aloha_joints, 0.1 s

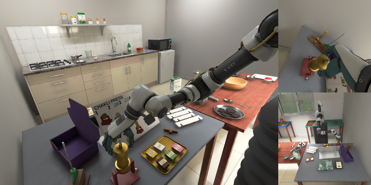R joints -4 41 107 25 -66 26, 438 -432 184, 0 -1 -100, 97 -23 0, 62, tips 15 8 124, 24 85 125, 6 85 125, -10 41 64, -21 39 58. Torso joints 456. Base. Camera 571 -54 594, -47 -78 -41, -84 53 -5
[-0.062, 0.711, 1.872, 0.431, -1.157, 0.460, 0.64, 0.015, 0.008, 0.124, 0.024, 0.085, 0.125, 0.006, 0.085, 0.125, -0.010, 0.041, 0.064, -0.021, 0.039, 0.058, 0.456, 0.000, 0.000, 0.000]

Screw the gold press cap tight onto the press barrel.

[-0.069, 0.878, 1.817, 0.879, -1.017, -0.009, 0.64, 0.015, 0.008, 0.124, 0.024, 0.085, 0.125, 0.006, 0.086, 0.125, -0.010, 0.041, 0.065, -0.021, 0.039, 0.060, 0.456, 0.000, 0.000, 0.000]
